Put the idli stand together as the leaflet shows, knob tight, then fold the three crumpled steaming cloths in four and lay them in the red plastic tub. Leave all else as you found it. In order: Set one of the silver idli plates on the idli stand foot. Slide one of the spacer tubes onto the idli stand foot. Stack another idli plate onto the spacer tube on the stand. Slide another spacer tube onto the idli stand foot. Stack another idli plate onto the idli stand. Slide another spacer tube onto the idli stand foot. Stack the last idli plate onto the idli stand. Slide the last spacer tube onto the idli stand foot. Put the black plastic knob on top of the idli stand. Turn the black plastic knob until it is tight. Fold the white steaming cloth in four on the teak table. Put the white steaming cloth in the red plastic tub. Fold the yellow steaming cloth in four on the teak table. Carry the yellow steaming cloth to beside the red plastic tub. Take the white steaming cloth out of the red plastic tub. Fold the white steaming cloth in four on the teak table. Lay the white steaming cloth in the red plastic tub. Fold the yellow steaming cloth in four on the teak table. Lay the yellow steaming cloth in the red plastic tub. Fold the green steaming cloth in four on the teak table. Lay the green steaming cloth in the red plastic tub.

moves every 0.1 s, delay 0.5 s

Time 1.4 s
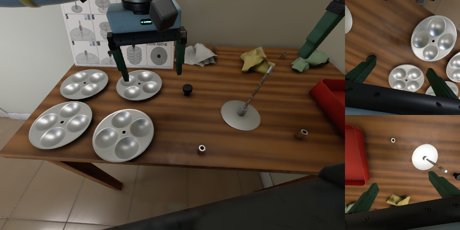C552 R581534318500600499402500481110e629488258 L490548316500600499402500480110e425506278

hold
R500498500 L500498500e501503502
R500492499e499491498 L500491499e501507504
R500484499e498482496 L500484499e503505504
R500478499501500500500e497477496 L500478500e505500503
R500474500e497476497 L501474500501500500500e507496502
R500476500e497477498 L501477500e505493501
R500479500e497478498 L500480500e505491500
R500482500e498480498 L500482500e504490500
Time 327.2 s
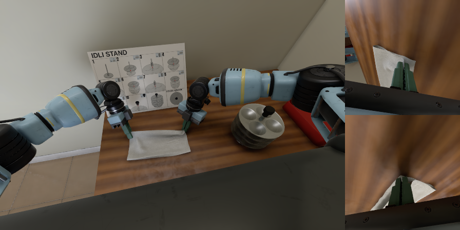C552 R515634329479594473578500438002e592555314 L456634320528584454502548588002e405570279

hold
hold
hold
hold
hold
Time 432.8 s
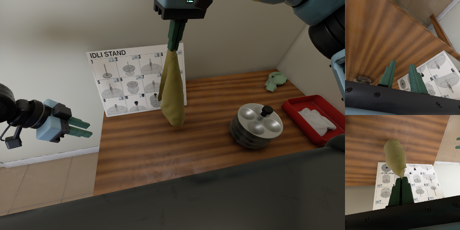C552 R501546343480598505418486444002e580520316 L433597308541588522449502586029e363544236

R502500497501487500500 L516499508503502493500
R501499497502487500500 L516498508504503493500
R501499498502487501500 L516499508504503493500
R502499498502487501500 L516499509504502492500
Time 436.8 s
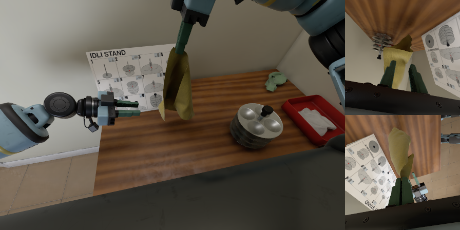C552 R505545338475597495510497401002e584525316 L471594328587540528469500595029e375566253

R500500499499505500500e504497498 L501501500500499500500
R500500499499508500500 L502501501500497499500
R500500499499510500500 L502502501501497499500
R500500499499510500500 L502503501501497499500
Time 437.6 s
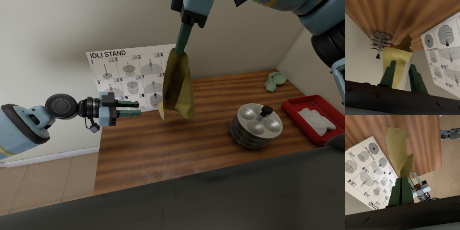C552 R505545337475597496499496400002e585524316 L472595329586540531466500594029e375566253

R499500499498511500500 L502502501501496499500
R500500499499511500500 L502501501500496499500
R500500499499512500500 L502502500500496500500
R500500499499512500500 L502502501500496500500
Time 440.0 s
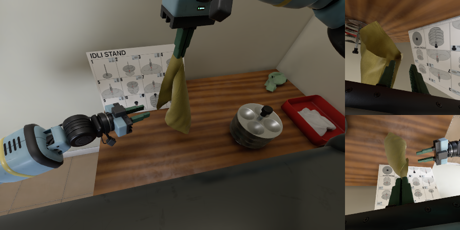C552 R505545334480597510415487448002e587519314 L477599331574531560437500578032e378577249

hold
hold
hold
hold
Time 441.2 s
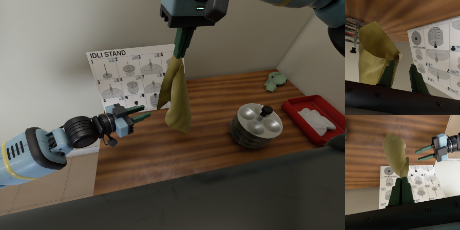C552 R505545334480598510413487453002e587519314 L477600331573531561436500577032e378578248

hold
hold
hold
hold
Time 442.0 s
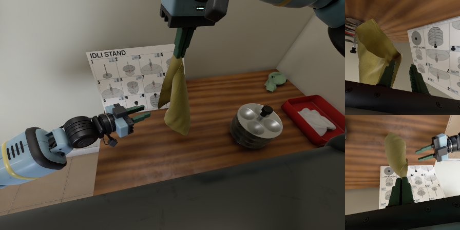C552 R505545334480598510413487453002e587519314 L477599331573531561436500577032e378578248

hold
hold
hold
hold
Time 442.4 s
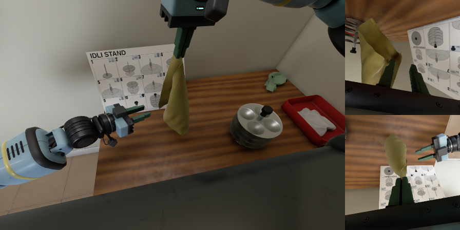C552 R505545334480598510413487453002e587519314 L477600331573531561436500577032e378578248

hold
hold
hold
hold
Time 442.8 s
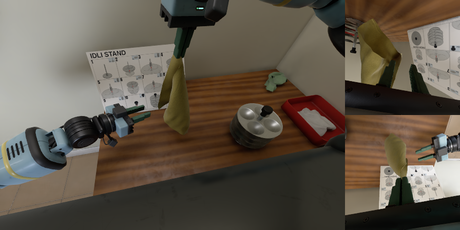C552 R505545334480598510413487453002e587519314 L477600331573531561436500577032e378578248

hold
hold
hold
hold
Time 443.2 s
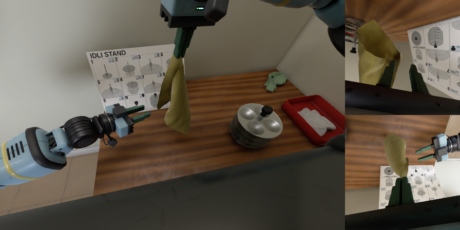C552 R505545334480598510413487453002e587519314 L477599331573531561436500577032e378578248

L506502501501498499500
L512504503501496499497
L516506506501495499500
L517506510501495498500
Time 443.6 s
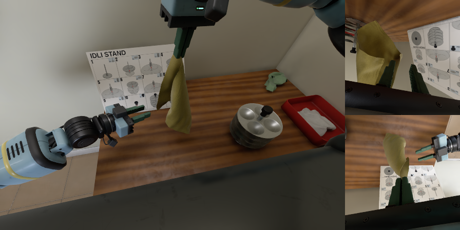C552 R505545334480598510413487453002e587519314 L477599331573531561436500577032e378578248

L518507513501497499500
L517506514
L512504513
L508503509
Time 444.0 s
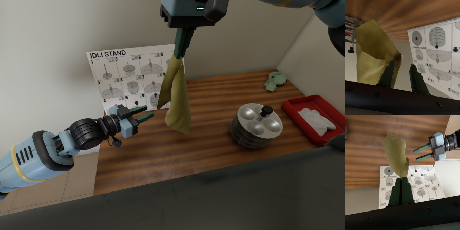C552 R505545334480598510413487453002e587519314 L481601333571529564433500574029e384587247

L504501505
L500501501
hold
hold
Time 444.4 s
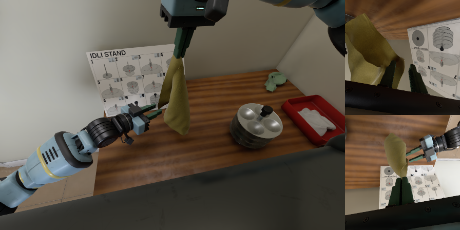C552 R505545334480598510413487453002e587519314 L488604339569528566431500572029e392593251

hold
hold
hold
hold
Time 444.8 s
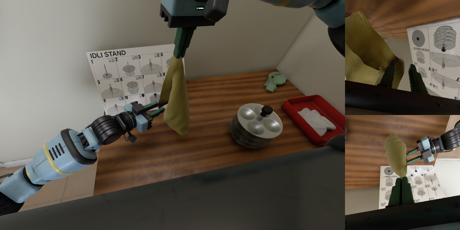C552 R505545334480598510413487453002e587519314 L489604340569528566431500572029e393593252

hold
hold
hold
hold
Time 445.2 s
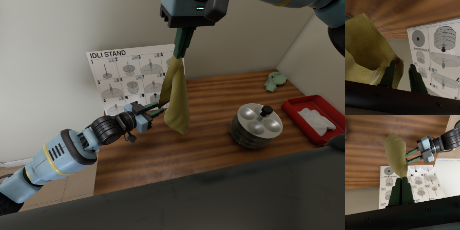C552 R505545334480598510413487453002e587519314 L489604340569528566431500572029e393593252

hold
hold
hold
hold
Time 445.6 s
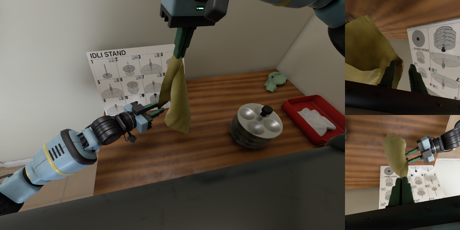C552 R505545334480598510413487453002e587519314 L489604340569528566431500572029e393593252

hold
hold
hold
hold
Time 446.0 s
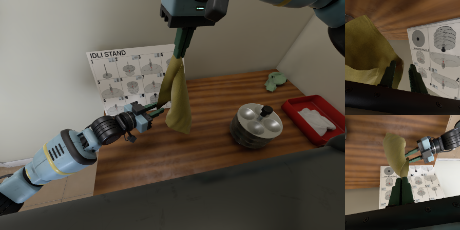C552 R505545334480598510413487453002e587519314 L489604340569528566431500572029e393593252

hold
hold
hold
hold
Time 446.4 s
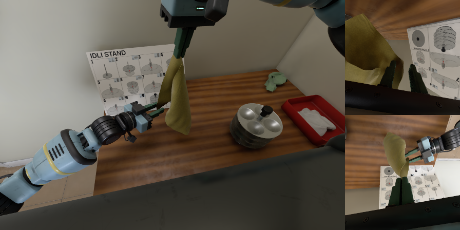C552 R505545334480598510413487453002e587519314 L489604340569528566431500572029e393593252

hold
hold
hold
hold
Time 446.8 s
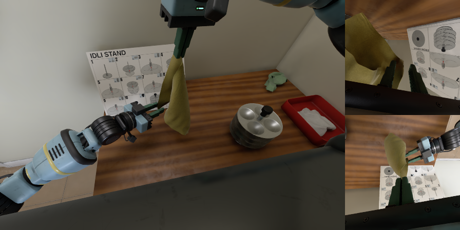C552 R505545334480598510413487453002e587519314 L489604340569528566431500572029e393593252

hold
L503501503
L506502506500500500497
L507502506
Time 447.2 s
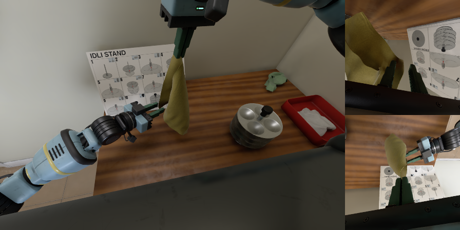C552 R505545334480598510413487453002e587519314 L489604340569528566431500572029e393593252

L505502504
L502501502
hold
L500500500
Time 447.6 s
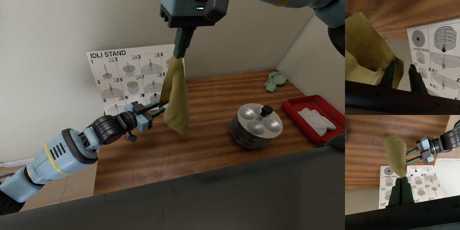C552 R505545334480598510413487453002e587519314 L490604341569528566431500572027e395593254

L500500500500500500488
hold
hold
hold
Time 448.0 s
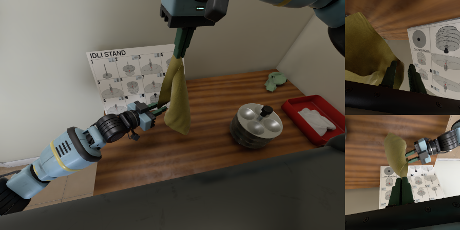C552 R505545334480598510413487453002e587519314 L491605342569528566431500572026e396593255

L500500500500500500486
hold
hold
hold
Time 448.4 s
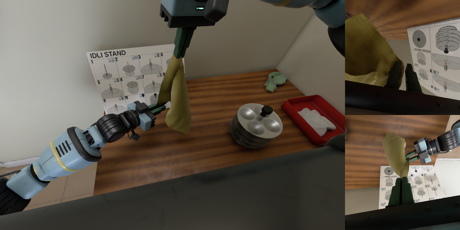C552 R505545334480598510413487453002e587519314 L492605342569528566431500572014e396593255

hold
hold
hold
hold
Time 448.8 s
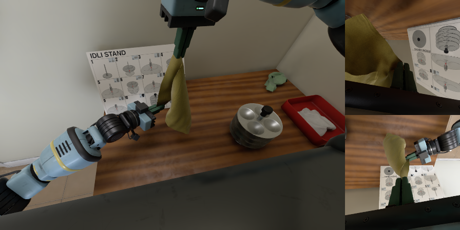C552 R505545334480598510413487453002e587519314 L491605342569528566431500572002e396593255

hold
hold
hold
R501502501500498501500 L498497500499502502500e492488508
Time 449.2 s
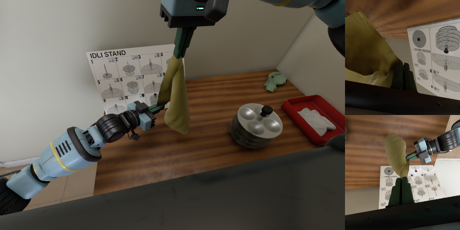C552 R505545334480598510413487453002e587519314 L491605342569528566431500572002e396593255

R501504502500495501500 L495494499497504504500e486476513
R502506502500493501500 L492491499495505507500e483467516
R502507503501493502500 L490489498494506508500
R502509503501492503500 L488489498493506509500
R502508504500491503500 L488487498493507510500
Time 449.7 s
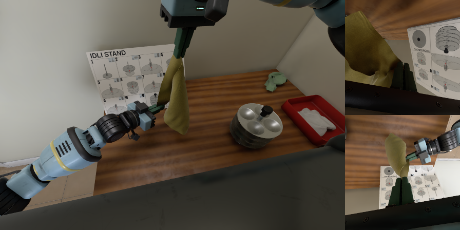C552 R505545334480598510413487453002e588519314 L492605342570528566431500573002e395592256

R503509504500491502500 L488488497493507510500
R503509504500491502500 L487488497493507510500
R502509503500490502500 L486487497493508510500
R502509504501490502500e506506499 L487487496493508510500
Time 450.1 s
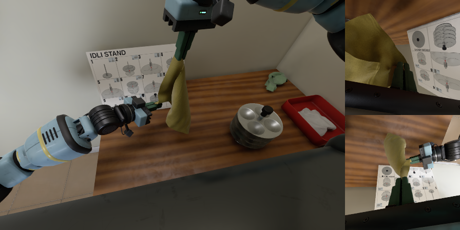C552 R506548335477597508419485444002e590522314 L488601341571540558437499578002e388576262

R502510504501491502500 L487487496493507509500
R502509503500491503500 L487487496494507509500
R502509504500491503500 L486486496495506511500
R502510504501491503500 L486486496495506512500
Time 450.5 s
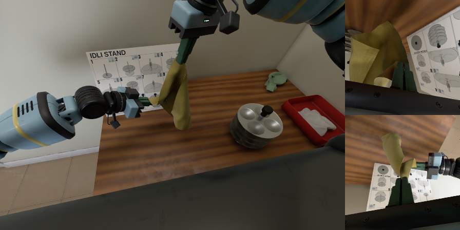C552 R507552337472596504428482433002e592527314 L482595340569556546446498584002e384561267

R502510504502491504500 L485486496495506512500e503477506
R502510504502491504500 L485487496496505512500e503477505
R502510504502491504500 L484487497496505512500
R502511504502491503500 L483488496495505512500
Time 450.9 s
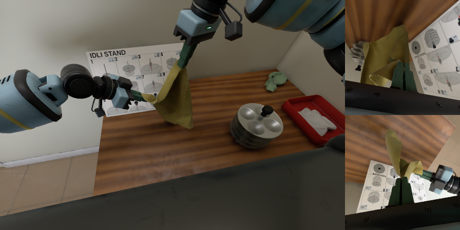C552 R508556338468595501439480423002e595530314 L476589338564570532456499590002e384552269

R502511505502491504500 L483486496496505512500
R502511504501491504500 L483486495496505512500
R502511504501491504500 L483486495496505512500
R501511505502491504500 L483486496496505512500
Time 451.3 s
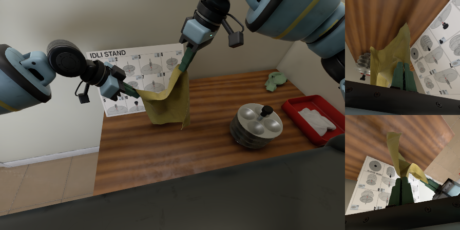C552 R508561340463593498452479415002e597535313 L469583336553582522464498593002e385543272

R501510504502492503500 L485488496496504511500
R502509503502493502500 L486489496497504510500
R501507502501494502500 L489491497498503507500
R501505502500496502500 L492494498498502505500
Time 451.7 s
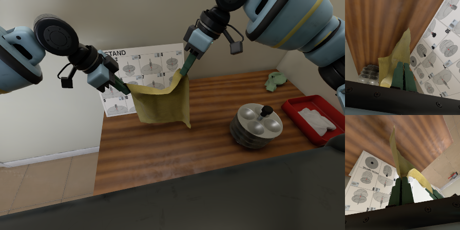C552 R509566342458591494466478409002e599539313 L462577334538592513472499596002e387535273

R500502501500498501500 L495497499499501503500
hold
hold
R500500500
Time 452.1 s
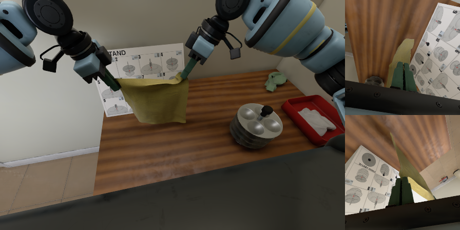C552 R510570344455589492478480405002e600543312 L455572333524597506478499598002e389530275

hold
hold
hold
hold
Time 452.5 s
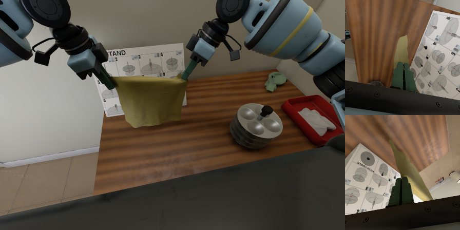C552 R510571344454588490481479404002e600543312 L453571332521598505479500598002e389529275

hold
Re502492500
Re504484499 Le501497500
Re504480498
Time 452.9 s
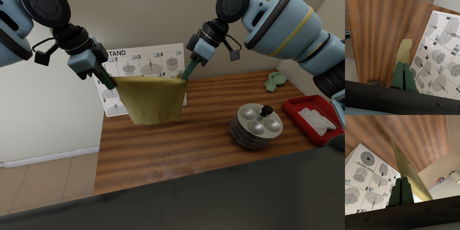C552 R510571344454588490481479404002e600543312 L454571332521598505479500598002e389529275

Re504479497 L500498500500501500500
Re504481497
Re503481497
Re502482497
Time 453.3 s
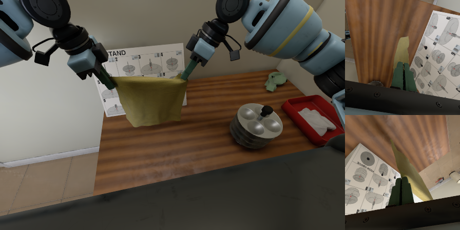C552 R510571344454588490481479404002e601540312 L454571332521598505479500598002e389528274

hold
hold
hold
hold
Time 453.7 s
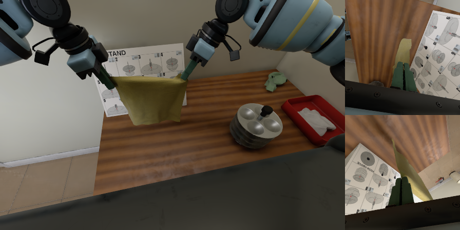C552 R510571344454588490481479404002e602531311 L453571332521598504480500598002e390528275

hold
hold
hold
hold
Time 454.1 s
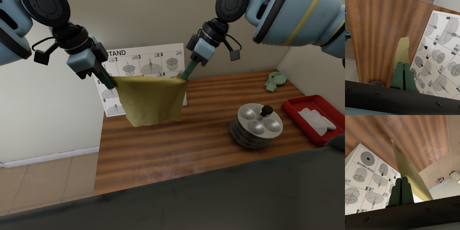C552 R510571344454588490481479404002e603529310 L454571332521598504480500598002e390528275

hold
hold
hold
hold
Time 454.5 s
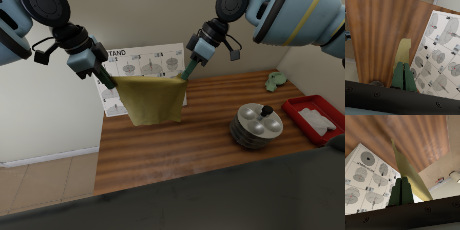C552 R510571344454588490481479404002e603529310 L454571332521598504480500598002e390528275

hold
hold
hold
R501505499499500497500 L500506498
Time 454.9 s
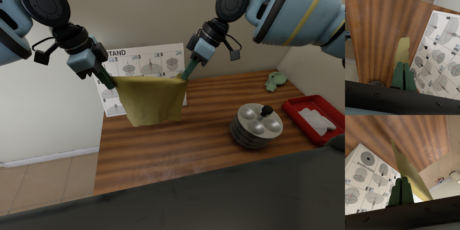C552 R510571344454588490481479404002e603529310 L454571332521598504480500598002e390528275

R502510497498499494500 L500511496
R502514495497499493500 L500515494
R503517492497500492500 L500517492500499501500
R503518490e498500501 L501519490
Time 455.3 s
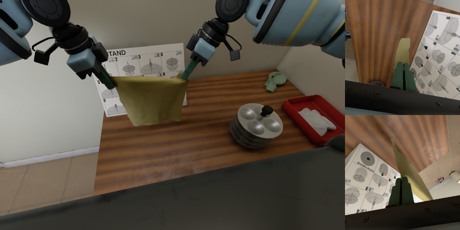C552 R510571344454588490481479404002e602529310 L454571332521598504480500598002e390528275

R503518488499501498500 L502518488500500500500
R503518487499503499500 L503517487
R503518485499503500500 L503517486
R503516484498503500500 L503516485
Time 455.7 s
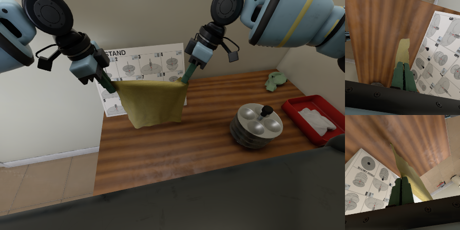C552 R511575342462592487479478405002e600529312 L454576330521598504480500598002e388531274

R504515484498503499500 L503515483e493504494
R504514483499503499500 L503515483e494503494
R503514483499503500500 L503514483
R503513483498503500500 L504513482
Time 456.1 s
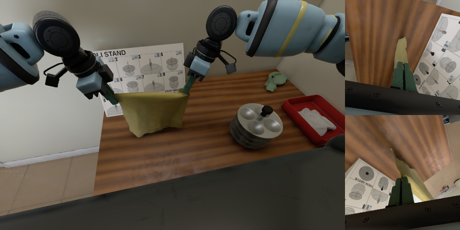C552 R512584337465593487476477406002e602531311 L455584325520598505479500598002e385535272

R504514482498503499500 L503514482
R504513482499503499500 L503513482
R503513482499503500500e507502496 L504513482
R504513481498504500500e507502496 L504513482
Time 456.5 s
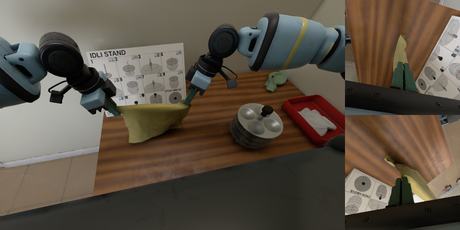C552 R514590329465593487471476407002e606533309 L456591317520598505479500598002e383537269

R504512481498504499500e508503496 L504513482
R504512481498504499500e505504497 L504513481
R504512482498504500500 L504511481
R504512481498503500500 L503512481
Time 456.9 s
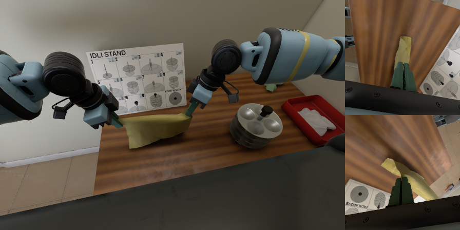C552 R515596322465593486467474409002e609535307 L458597310520598505479500598002e381541267

R503510481499503499500 L504511481e497503497
R504510480499504499500 L504510480
R504510480498504499500 L504509481
R504508482498503500500 L504508482
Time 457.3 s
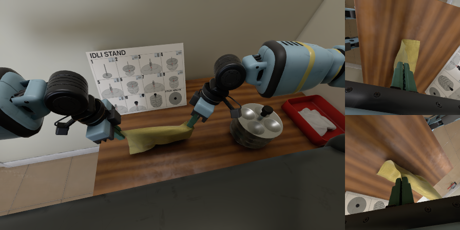C552 R517601313465593486461472412002e612537306 L460602301520598505479500598002e379543265

R503507484499502500500 L503507484
R502505488499502500500 L502505488
R502504491499502499500 L502504491
hold
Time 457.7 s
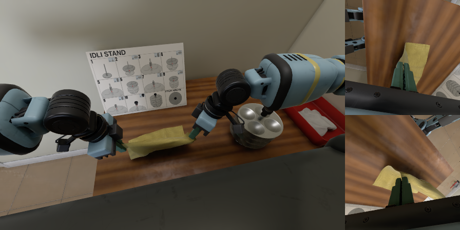C552 R519606304465593486456471415002e614539304 L461606292520598505479500598002e378545264

L500501498
R500500500
hold
hold
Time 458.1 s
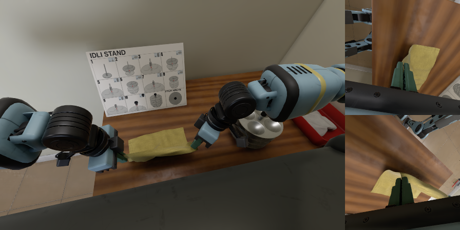C552 R520609298464592486453469417002e615540303 L463609286520598505479500598002e378547263

hold
R499500505499502500500 L499501505498501499500
R498501511498505500500e496496502 L497502510496501499500
R497503515498507499500e495497503 L496504514494501499500
R496504518497508499500 L496506516493502499500
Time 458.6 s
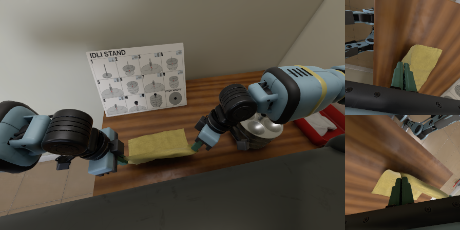C552 R520609297465593486452470418002e615541303 L463609285520598505479500598002e378547263

R496506519497509499500 L496507518493502498500
R496507519497509499500 L496508518493502498500
R496507519497510499500 L495509517492502498500
R496509518497510498500 L495510516492502499500
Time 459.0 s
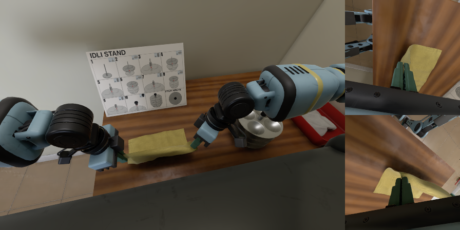C552 R519610302465593486447468421002e614540304 L462611289521598499480506598002e378548264

R496512518496509498500 L496511515492501499500
R496513518496509498500 L496513515492501498500
R497515517497510498500 L496515514492502498500
R497516515497510498500e490504506 L497515514492502499500
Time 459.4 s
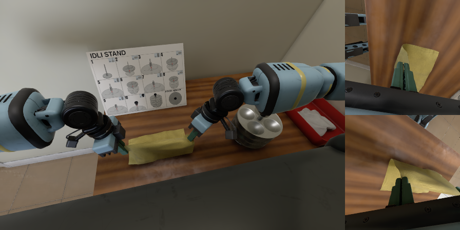C552 R517613310464592486436465432002e611542306 L460615297524596486484518597002e381550266

R497516514497509498500 L497515512492501499500e514507511
R497516514498508498500 L497515511493501499500
R497517512498508498500 L497515511494501499500
R498519511497508498500 L498518510494500499500
